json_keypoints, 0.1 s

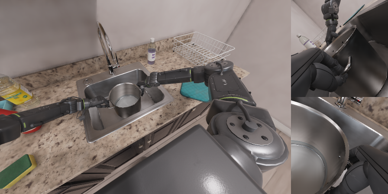R 559 -238 123, -1 26 -97, 100 4 0, 60, tips 12 3 106, 18 84 105, 3 68 104, -11 76 102, -23 77 91. L 549 5 128, 2 -42 -91, -4 91 -42, 0, tips 13 -39 102, 20 -42 104, 5 -36 102, -8 -33 51, -17 -33 46. Camera 121 -38 673, 53 -31 -79, -50 -87 0
{"right": {"points": [561.0, -268.9, 239.3, 519.2, -239.2, 123.6, 599.5, -236.0, 123.4], "thumb": [12.3, 3.1, 105.7], "index": [17.8, 83.9, 105.1], "middle": [3.1, 68.3, 104.3], "ring": [-10.7, 76.3, 102.3], "little": [-23.2, 77.3, 90.8]}, "left": {"points": [546.2, 55.5, 237.0, 548.2, 14.2, 123.9, 549.1, -3.9, 132.4], "thumb": [13.3, -38.7, 102.3], "index": [19.9, -41.6, 104.4], "middle": [4.6, -36.2, 101.9], "ring": [-8.2, -33.4, 51.2], "little": [-17.4, -33.2, 46.3]}}

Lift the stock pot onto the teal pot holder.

{"right": {"points": [560.5, -267.8, 238.5, 526.3, -238.1, 122.7, 591.7, -235.1, 122.6], "thumb": [14.6, 42.5, 101.5], "index": [17.1, 52.8, 106.0], "middle": [3.4, 63.2, 103.7], "ring": [-10.7, 76.0, 101.5], "little": [-23.0, 77.6, 91.5]}, "left": {"points": [545.9, 55.7, 240.5, 548.1, 14.3, 127.5, 548.9, -3.8, 135.9], "thumb": [19.2, -72.9, 77.2], "index": [13.7, -21.9, 92.9], "middle": [2.5, -22.5, 91.9], "ring": [-8.2, -33.4, 49.2], "little": [-17.4, -33.1, 44.8]}}
